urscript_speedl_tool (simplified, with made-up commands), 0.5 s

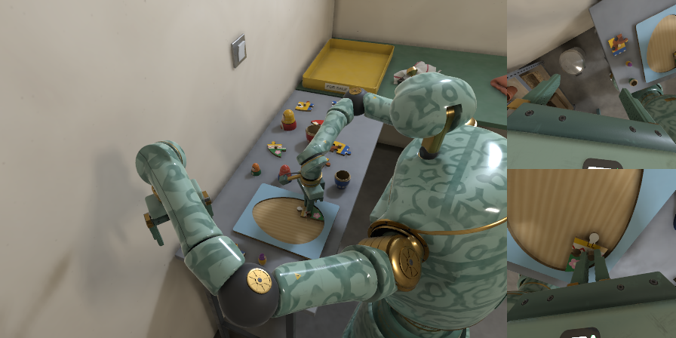R 117 905 771, -1 100 1, -26 -1 96, 12. L -206 629 484, 0 100 1, 90 -1 43, 110. Base. Camera 939, -5 68 73, 100 8 0

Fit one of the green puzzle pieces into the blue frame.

right: speedl(in_tool([-0.016, 0.002, 0.002, 0.00, 0.00, 0.21]), a=5)
right: rq_move(255)
left: speedl(in_tool([0.000, 0.000, 0.000, 0.00, 0.00, 0.00]), a=5)
left: rq_move(0)
set_base([0.000, 0.000, 0.000])
